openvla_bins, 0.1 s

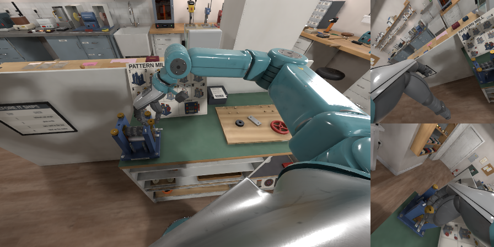R -123 -9 444, 0 67 74, -99 9 -8, 17, tips 15 30 124, 24 62 126, 7 63 125. L -376 -41 121, 0 67 74, 50 64 -58, 96, tips 15 12 123, 21 -106 124, 4 -106 125. Base. Head -30 48. Camera 1385, 0 -67 -74

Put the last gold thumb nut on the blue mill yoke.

122 131 127 128 128 128 7 128 128 128 128 128 128 128 128 128 128 128 128 128 128 128 255 128 128 128 128 128 128 128 128 128 128 128 128 128 128
